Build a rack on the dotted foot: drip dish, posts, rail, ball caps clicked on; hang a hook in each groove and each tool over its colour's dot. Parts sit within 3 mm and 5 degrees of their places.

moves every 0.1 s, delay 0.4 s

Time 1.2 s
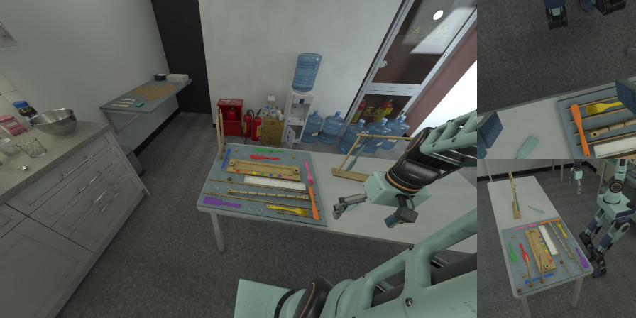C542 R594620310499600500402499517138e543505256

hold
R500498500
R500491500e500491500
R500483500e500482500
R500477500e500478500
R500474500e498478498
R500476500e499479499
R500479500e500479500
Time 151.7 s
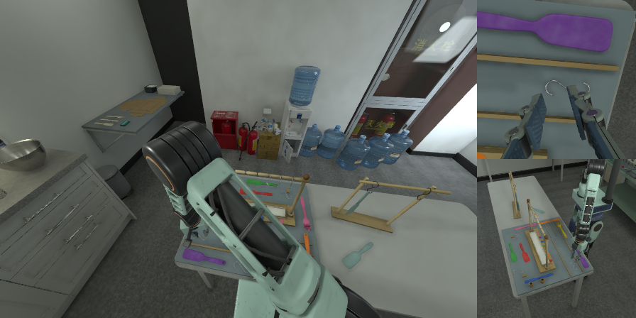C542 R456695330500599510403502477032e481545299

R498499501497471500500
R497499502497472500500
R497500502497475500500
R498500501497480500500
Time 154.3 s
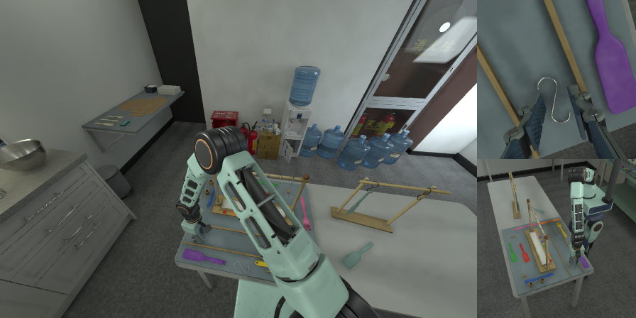C542 R455704332500600498469498405035e492557318

R500509500
R500508500
hold
R499508498499500500490
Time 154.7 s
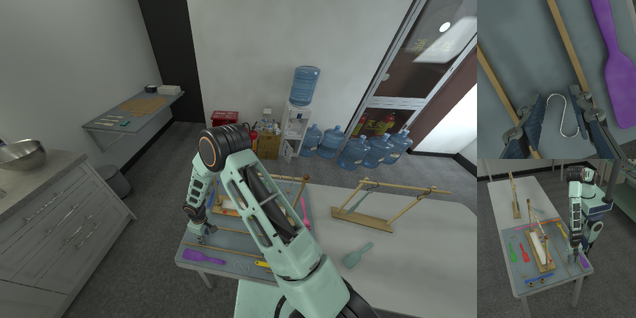C542 R459706331500600497469498405035e494556319

hold
hold
hold
hold
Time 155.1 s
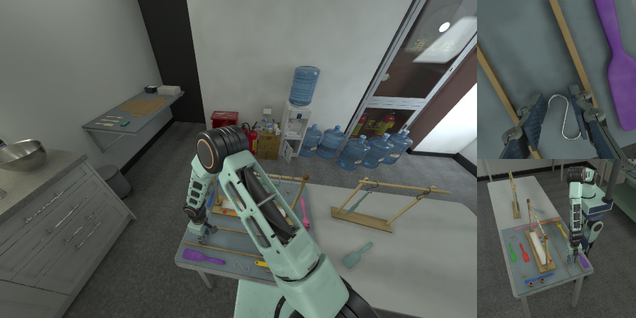C542 R459707332500600499469499405035e492557319

hold
hold
hold
R500495498
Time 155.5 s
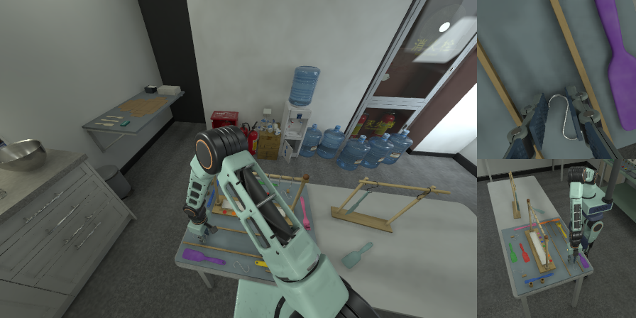C542 R459707333500600499469499405027e491557319

R502481499498500499500
R508469504499500497500e519479499
R516465505498500493500
R525461509497500488500
R530457513497500485500
R533455514497500484500
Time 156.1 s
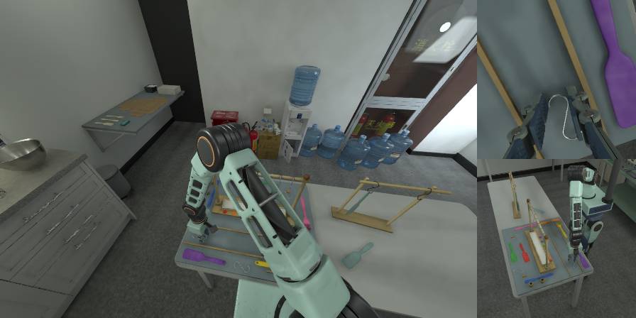C542 R460703332501600498469499405027e494554318

R535455514497500484500
R535455513497500484500
R534455514497500483500
R534455514497500483500
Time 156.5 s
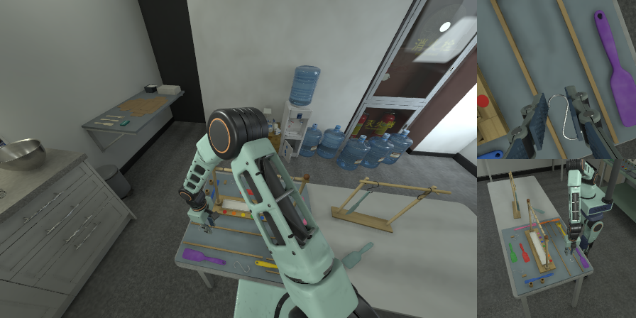C542 R470686336516599495469501405027e501544316

R534454514497500483500
R535454514497500483500
R534454514498500482500
R534454514498500482500
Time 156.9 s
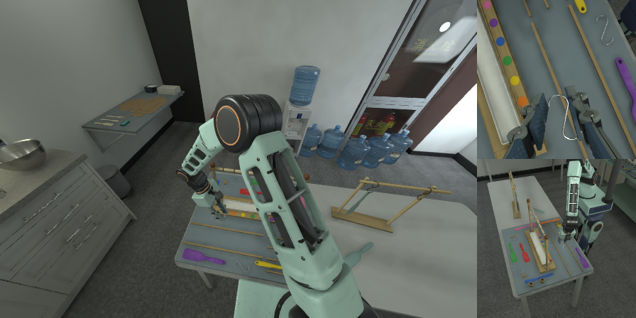C542 R485666342538592491470504405027e505537312

R534454515497500483500
R532457516497501484500
R529462518498500484500
R519478520498500487500
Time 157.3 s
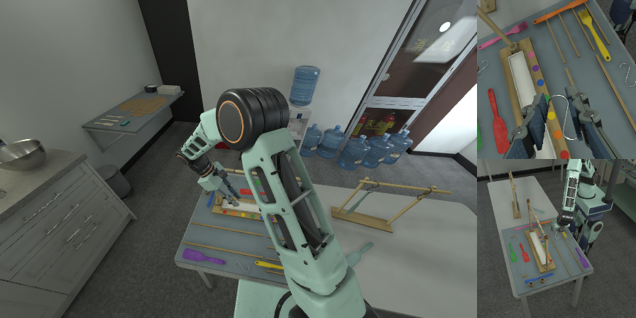C542 R499646347559580488471507405027e506534309

R509492520499500490500
R504499513
hold
R500500500
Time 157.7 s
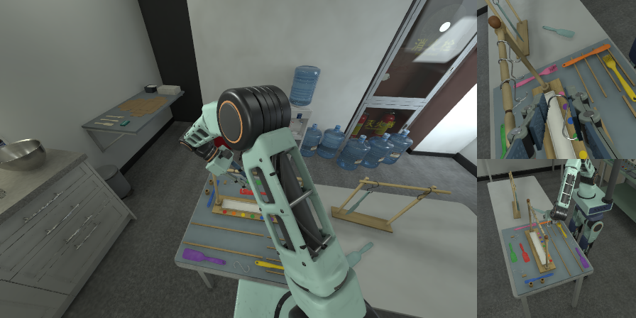C542 R513627355576564485472510404027e507534310

hold
hold
hold
hold
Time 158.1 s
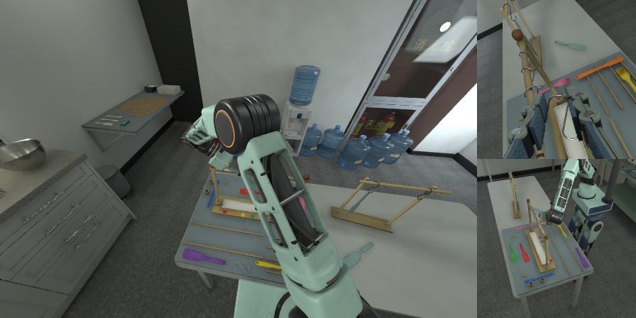C542 R516625360581557484473511404027e504539313

R501500508
R502500516501499500500
R503502517
R503502515501499499500
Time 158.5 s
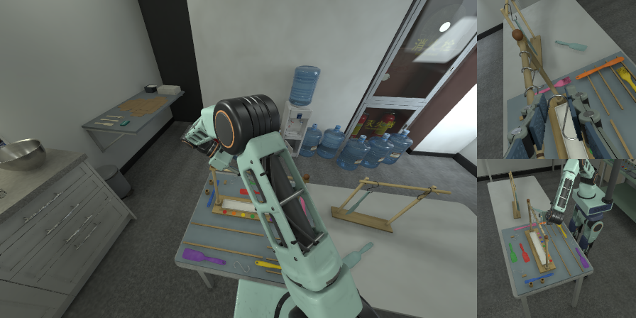C542 R516625360581557484473512404027e504539313

R503505511
R502508508
R501509507
R501509507
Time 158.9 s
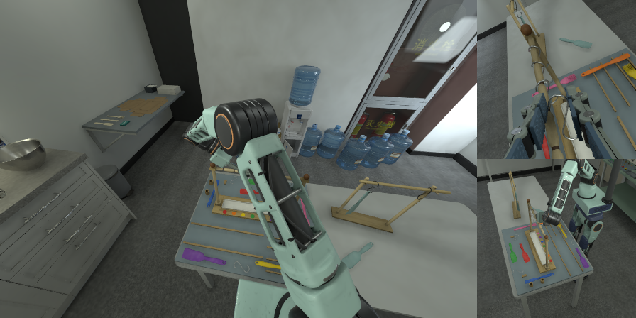C542 R516626366581557485474512404027e504541315

R500508505
R500507502500500501510
hold
R500501500
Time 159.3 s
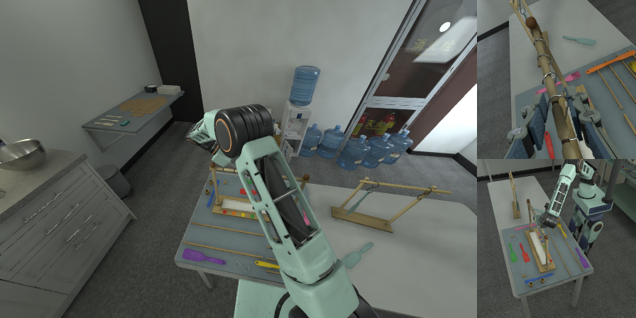C542 R517629370582556486475513404027e503545318

hold
hold
hold
hold
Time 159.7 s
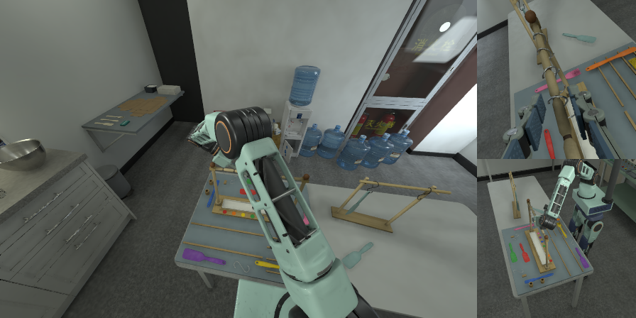C542 R517631371581557486474513404037e503547319

hold
hold
hold
hold
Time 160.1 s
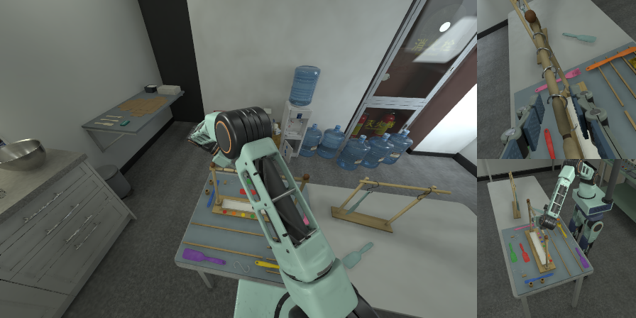C542 R517631371581557486474513404037e503547319

hold
hold
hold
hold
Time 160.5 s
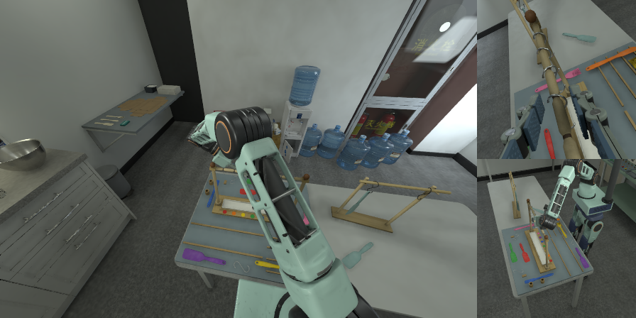C542 R517631371581557486474513404037e503547319

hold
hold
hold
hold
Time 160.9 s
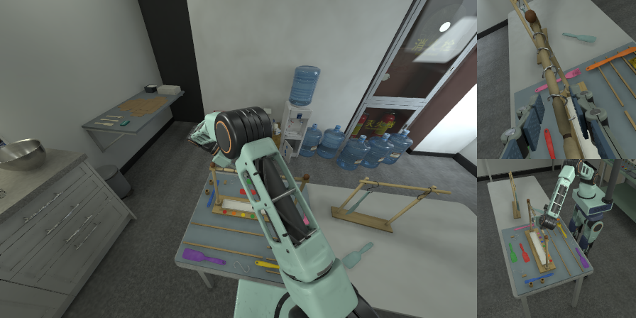C542 R517631371581557486474513404037e503547319

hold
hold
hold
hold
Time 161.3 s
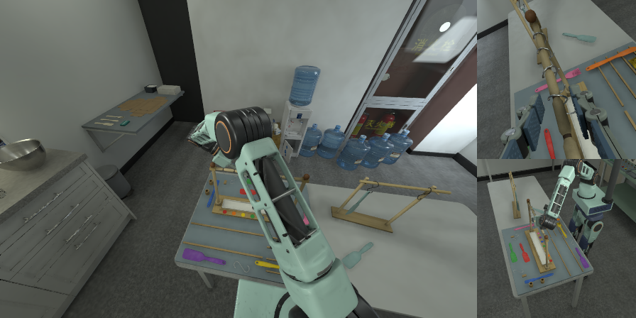C542 R517631371581557486474513404037e503547319

R492492501
R486484504
R492478507501501502500
R505475510503502505497
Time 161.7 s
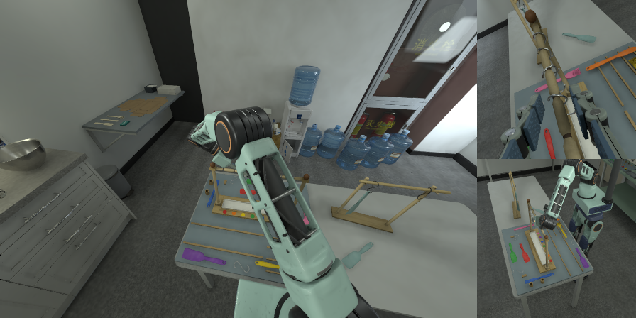C542 R517631371581557486474513404037e503547319

R526474514506504508497
R541477516507505510500
R549482517508506512500
R551489518508507513500
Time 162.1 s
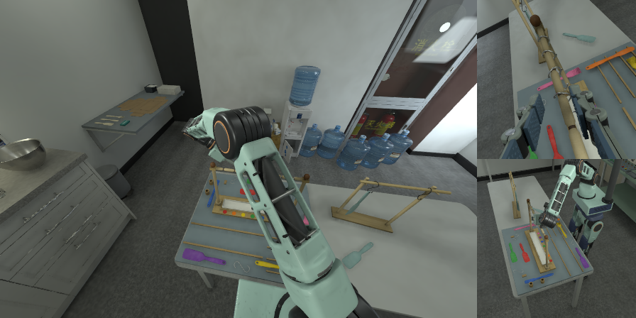C542 R514624373580559486473513405037e503546318

R547507517508509514500
R542525515508509514500
R533540512507509513500
R524549509506508512500
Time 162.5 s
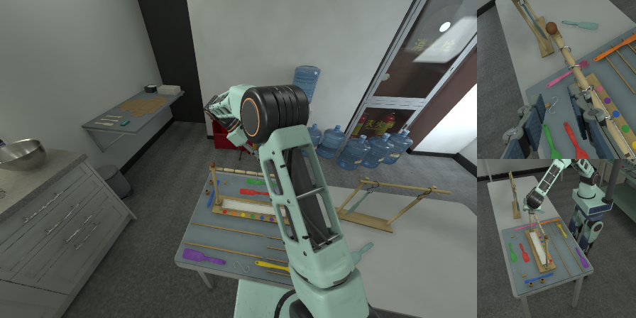C542 R532615380568573487463518409034e516535315

R520554508505508512500
R519553507505508512500
R519552507505508511500
R519553507506508511500
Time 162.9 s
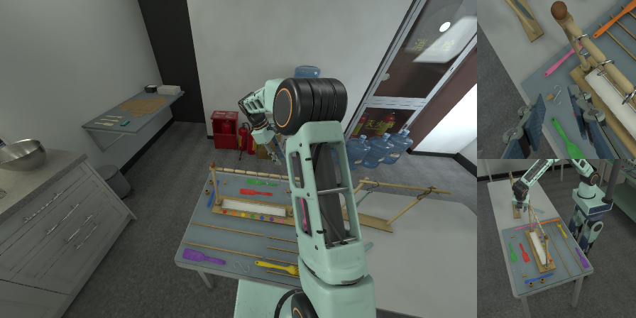C542 R548627387549586487447518417034e530533316

R519554507506507512500
R519553506505507512500
R520553507505508512500
R519552508505508511500
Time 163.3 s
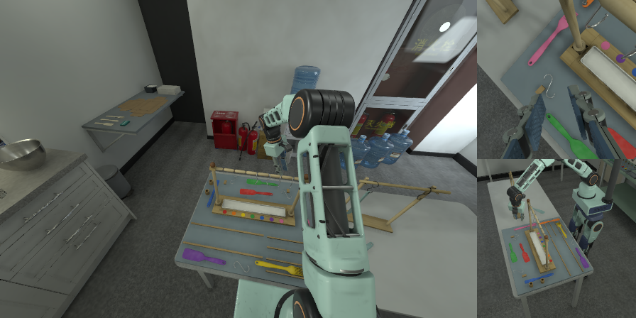C542 R557651390532594488434513426034e540539323

R519550507505507511500
R517546506505507510500
R514536505504506508500
R509524504503503505500
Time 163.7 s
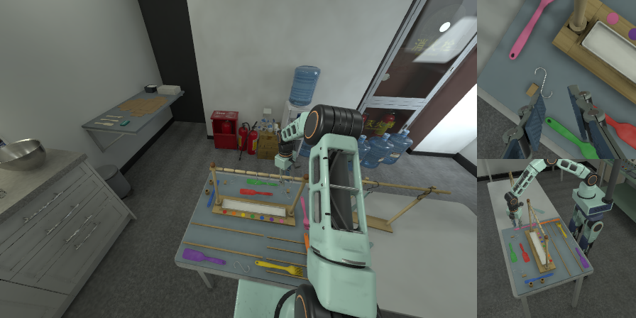C542 R565675393514599492423506436034e553550329

R504511502502501503500
hold
hold
hold
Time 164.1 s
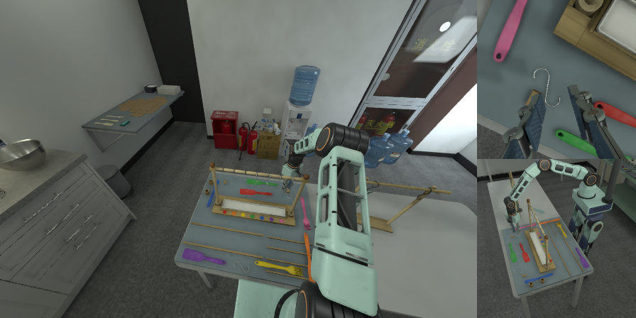C542 R572693396500600497417498444034e565564332

hold
hold
hold
R494512503
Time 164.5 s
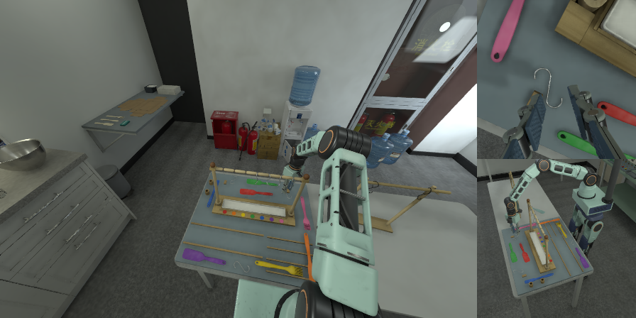C542 R572694396498600498417497444034e568566332

R489523505
R488524505
R492519504
R495515502
R499511500
R503501499
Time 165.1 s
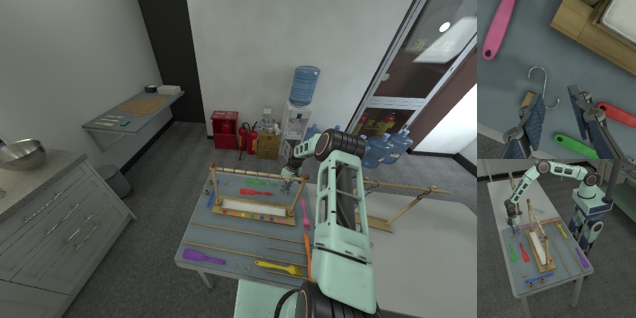C542 R570699397498600498417497444034e567570334

R507494496
R516494492
R523497488
R523500487
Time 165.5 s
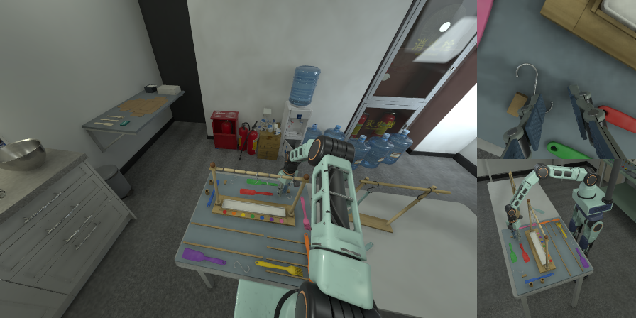C542 R568706398498600498417497444034e565576336

R519502489
R511505494
R504508498
R500509500
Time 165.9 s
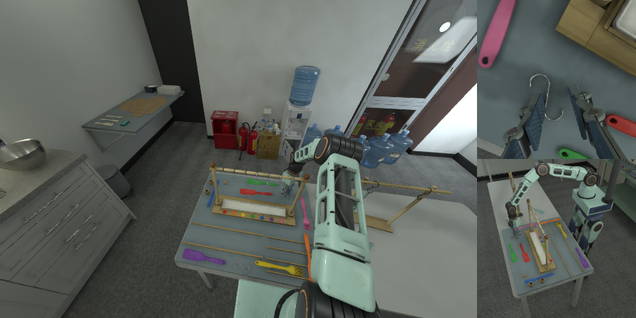C542 R574704395498600498417498444034e569573334

R500509500
R499509499
R498508498499500500491
hold
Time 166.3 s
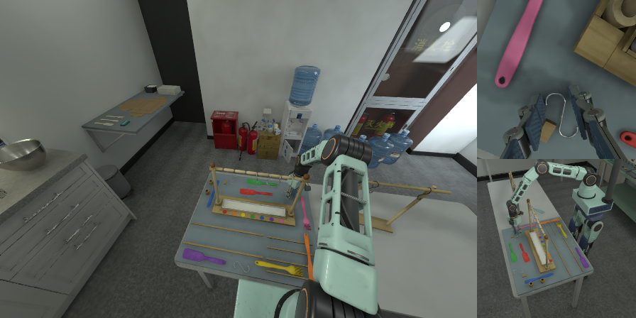C542 R580706392498600498417497444034e573574333

hold
hold
hold
hold
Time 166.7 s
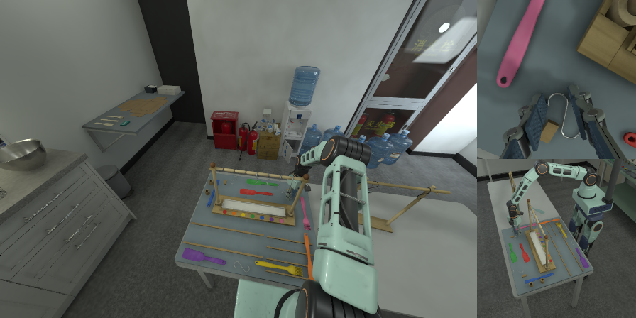C542 R580707393499600499417499444033e573574333

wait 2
R498495499499500501500
R497482500
R495468504499499498500
R490462506498497496500
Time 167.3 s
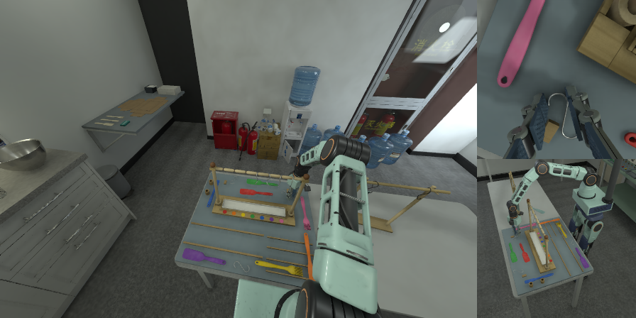C542 R580706393499600500417499444027e572574333

R484456511498496494500
R482450514498495493500e475473497
R482446512497494492500e475474496
R485445510497494491500
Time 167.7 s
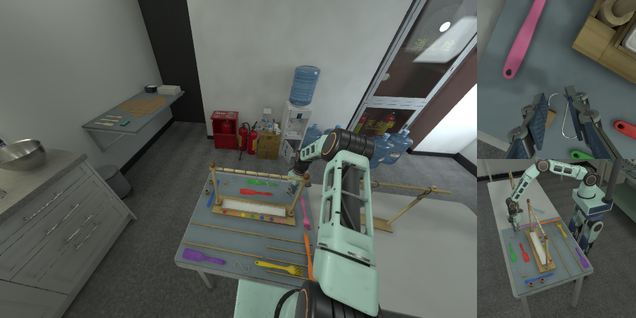C542 R578697393501600499418500443027e570568332

R490444505497494491500
R494443501497494492500
R498442498496495492500
R500443497496495492500
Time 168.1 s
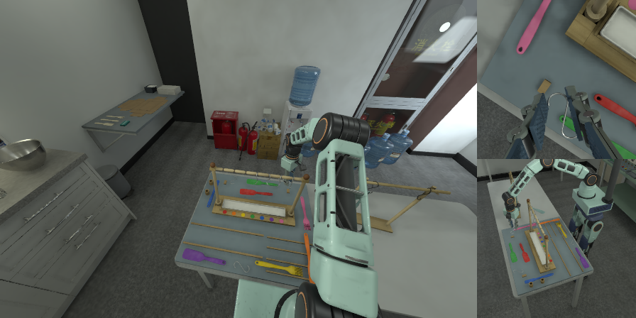C542 R571675398512599496423507436027e560556330

R500442497496494492500
R500443496496495491500
R497444494496495491500
R493445492496494491500
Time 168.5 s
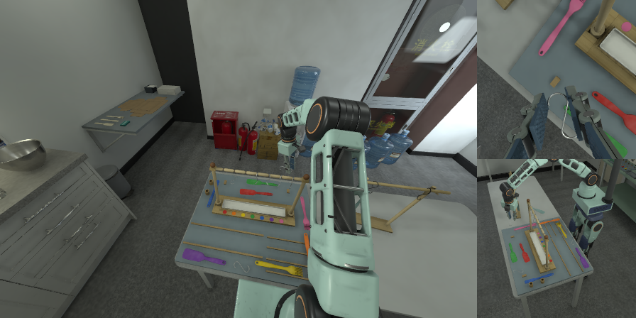C542 R569650398525597493430513430027e551545325

R482452486495494490500
R469463480494494490500
R457478475494494490500
R452491471494495491500
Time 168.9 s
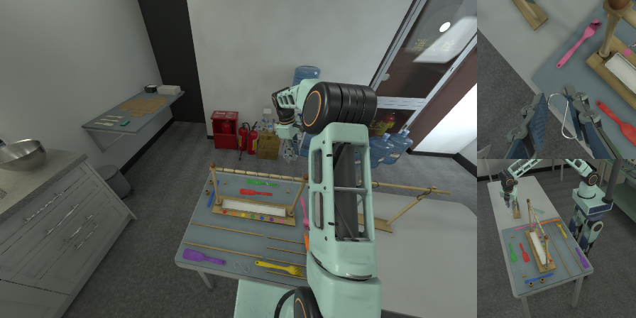C542 R568624396538592491439518423027e545536319

R450498470494496491500
R449500471494496492500
R450501472494496492500
R450501471494496492500
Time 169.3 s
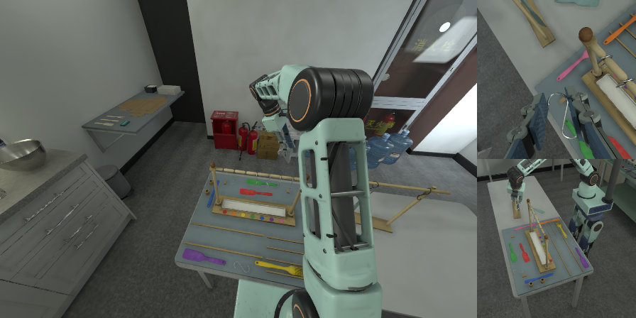C542 R553610386552585489449520416027e535528312

R450501471494496493500
R449500471494496493500
R450501472494496492500
R453507475494495492500
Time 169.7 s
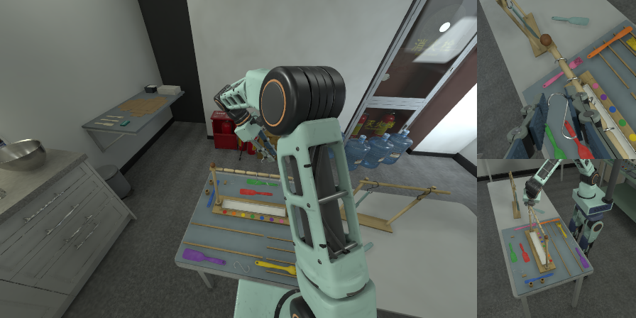C542 R531610373563576486458519411027e523527309

R467523489494495492500
R483536503493496492500
R495536510495498494500
R500526509497499496500
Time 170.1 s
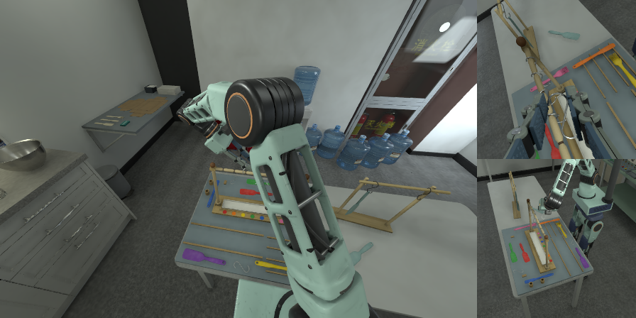C542 R509611361573567485466516407027e510530307

R502512504
hold
hold
hold
